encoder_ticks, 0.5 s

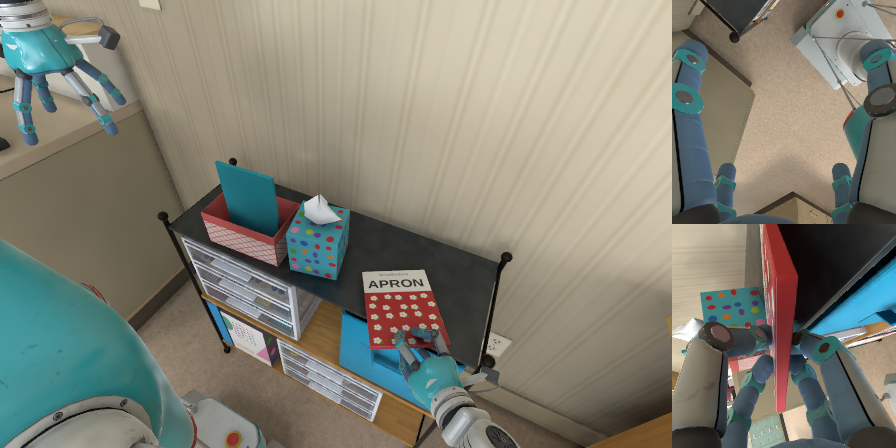R joints -19 85 -13 112 3 21 -76, 399 -403 791, 70 62 -36, -66 36 -66, 11, tips 0 -18 122, 6 0 123, 0 6 122, -19 0 122. L joints 112 64 -61 112 -55 105 -9, 344 177 1101, 0 0 -100, 0 -100 0, 126, tips 0 73 123, 73 0 123, 0 -73 123, -73 0 123. Torso joints 340. Camera 90 -397 1359, 64 31 -71, 45 -89 2
1829,3016,1906,3319,2084,2291,1186,11,0,-18,122,6,0,123,0,6,122,-19,0,122,3327,2774,1350,3326,1425,3240,1944,126,0,73,123,73,0,123,0,-73,123,-73,0,123,340

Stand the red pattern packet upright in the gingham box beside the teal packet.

2051,3228,1782,3282,1992,2457,1485,0,0,-3,114,-18,0,105,0,-17,105,4,0,109,3327,2775,1350,3328,1426,3240,1944,126,0,73,123,73,0,123,0,-73,123,-73,0,123,340
